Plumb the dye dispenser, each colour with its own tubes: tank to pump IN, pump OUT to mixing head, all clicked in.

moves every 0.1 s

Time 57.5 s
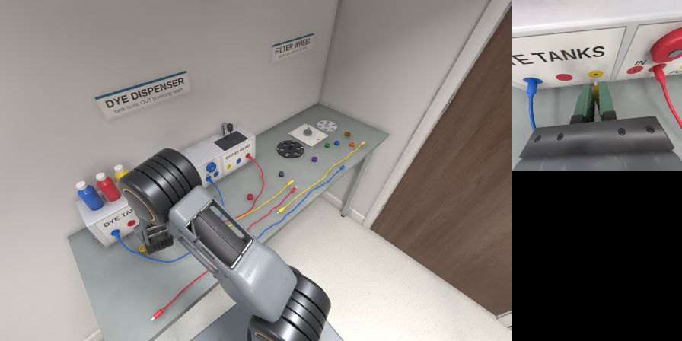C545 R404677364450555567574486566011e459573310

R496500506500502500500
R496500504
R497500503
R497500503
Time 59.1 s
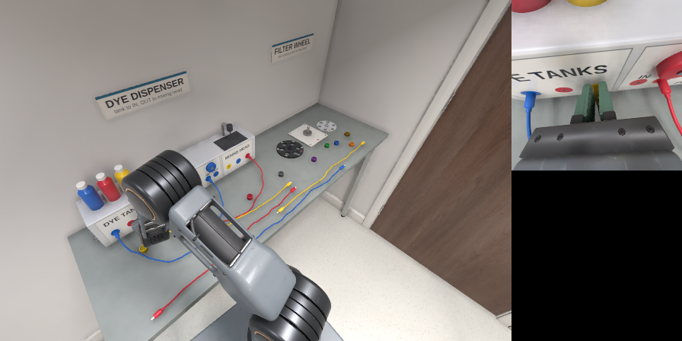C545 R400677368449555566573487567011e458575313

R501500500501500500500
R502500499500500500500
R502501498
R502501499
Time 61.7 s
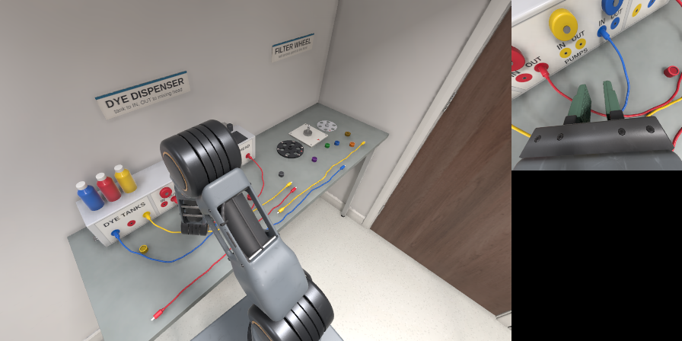C545 R453672378491560580598489519023e477562316

R563500524501525501500
R563500524502525502500
R563500524502525502500
R562500524503525502500
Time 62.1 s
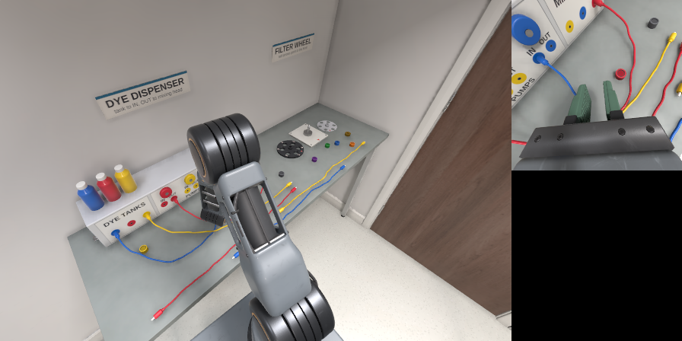C545 R479672388518558579598491485023e485562323

R562500523504525501500
R562501523504525502500
R563502522504525502500
R561506522505525502500
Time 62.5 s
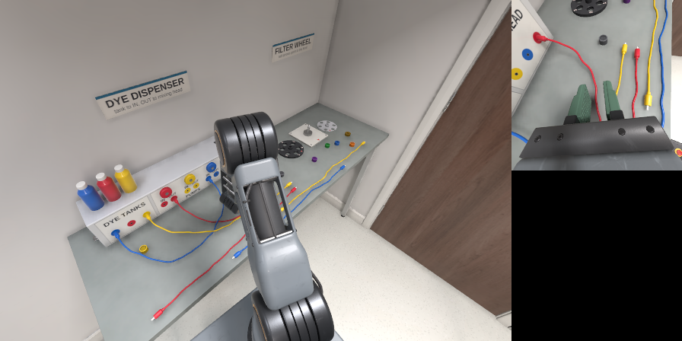C545 R501672396540556573589495455023e494566330

R557511520505523501500
R546515516503519501500
R535515512502515501500
R519510507
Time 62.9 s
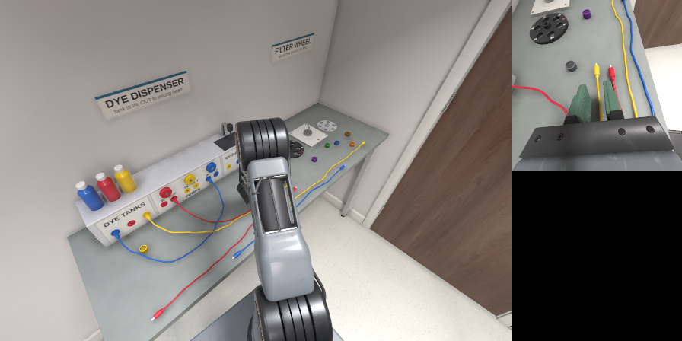C545 R523677404560553560571500429023e500573338

R507504502501503500500
hold
hold
hold
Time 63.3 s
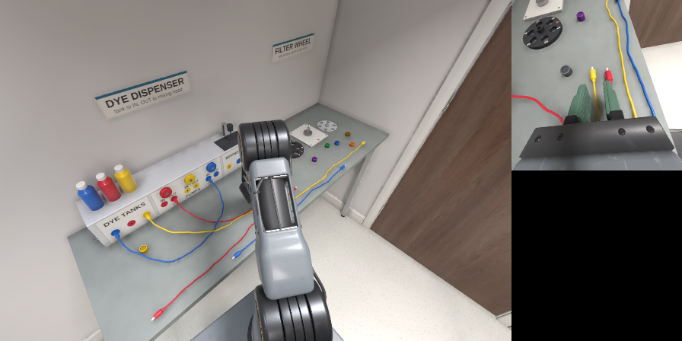C545 R525678404562553559569500427023e501575339

hold
R507505510
R513510520
R517516525499499500500
R517517523
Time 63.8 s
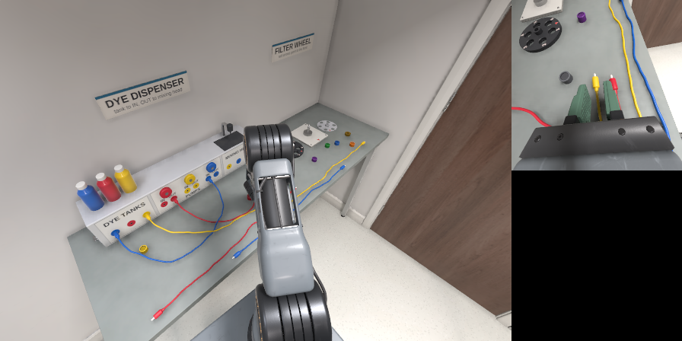C545 R530682411561553558569500428023e504580343

R512515516
R507513509
R502507503
R501503501
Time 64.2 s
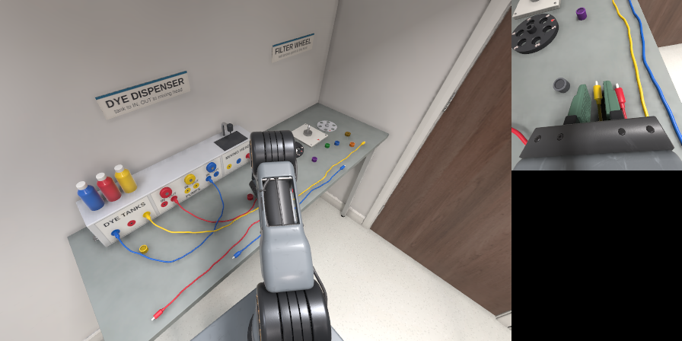C545 R533687415561553559569500428024e506585346

R501502501500500500476
hold
hold
hold
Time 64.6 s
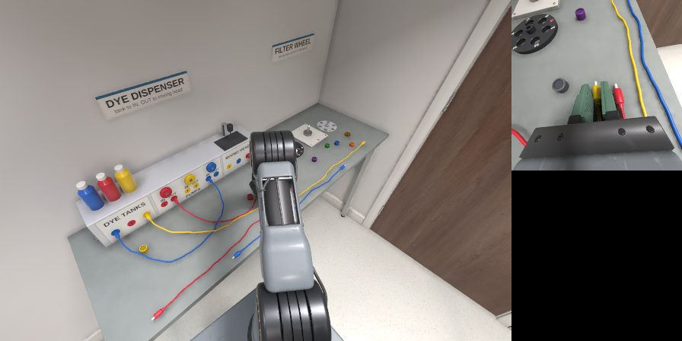C545 R533687415562553558569499428016e506585347

hold
hold
hold
hold
R493488499500496500500
